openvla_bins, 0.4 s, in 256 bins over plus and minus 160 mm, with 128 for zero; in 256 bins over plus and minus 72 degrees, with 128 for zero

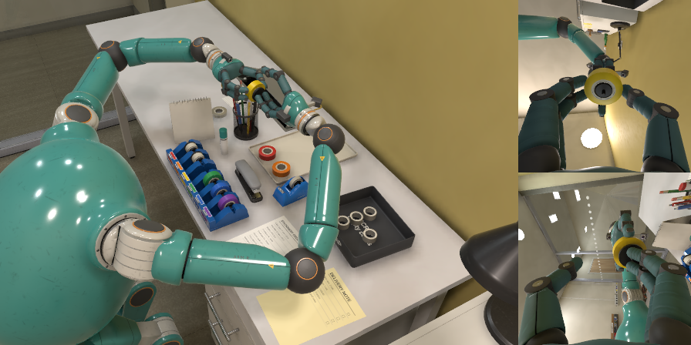R 14 -218 1206, -61 -62 50, -9 68 73, 64, tips 0 -41 146, 12 39 146, -12 40 147. L -15 -218 1259, 62 57 -54, 78 -41 47, 44, tips 0 31 145, 12 -31 146, -12 -31 147. Base. Camera 985, 0 -74 -68

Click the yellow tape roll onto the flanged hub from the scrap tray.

119 118 135 128 128 128 130 128 128 128 128 128 128 128 128 128 128 128 128 128 128 128 60 128 128 128 128 128 128 128 128 128 128 128 128
